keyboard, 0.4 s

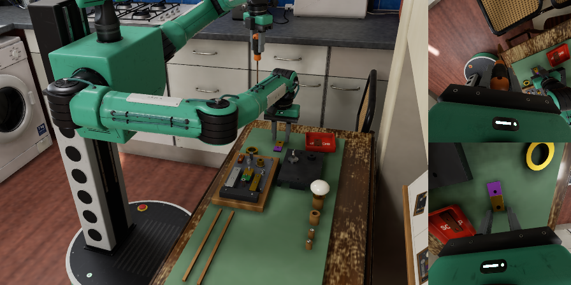R 195 688 1179, 0 100 1, -94 0 33, 33. L 137 447 1421, 0 100 -1, 55 -1 -83, 31. Base. Camera 1469, -2 51 86, 100 5 0

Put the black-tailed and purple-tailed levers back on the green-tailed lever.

R> f7 L> x31
